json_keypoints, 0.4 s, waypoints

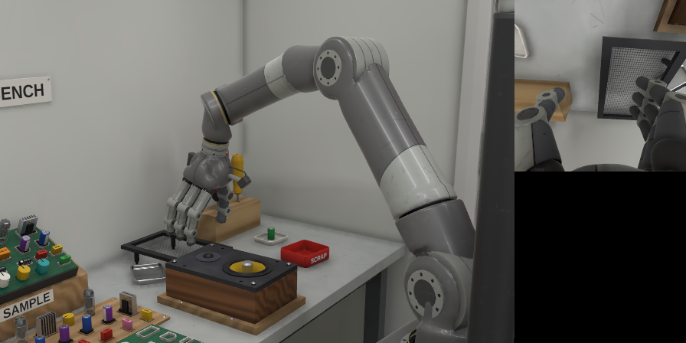R 738 -122 880, 22 2 -97, -13 99 -1, 122, tips 0 -76 176, 30 69 178, 0 69 178, -30 70 178. Base. Camera -342 869 1341, 66 -72 -23, -74 -68 1
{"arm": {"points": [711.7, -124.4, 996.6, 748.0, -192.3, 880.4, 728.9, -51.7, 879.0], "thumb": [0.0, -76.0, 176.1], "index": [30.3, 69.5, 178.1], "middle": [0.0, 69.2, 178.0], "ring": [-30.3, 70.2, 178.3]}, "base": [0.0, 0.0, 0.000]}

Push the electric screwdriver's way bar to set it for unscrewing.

{"arm": {"points": [665.4, -222.7, 991.2, 733.3, -270.9, 887.9, 718.3, -158.4, 887.9], "thumb": [0.0, -64.1, 176.2], "index": [30.3, 50.5, 178.0], "middle": [0.0, 50.2, 177.9], "ring": [-30.3, 51.7, 178.2]}, "base": [0.1, 0.0, 0.001]}
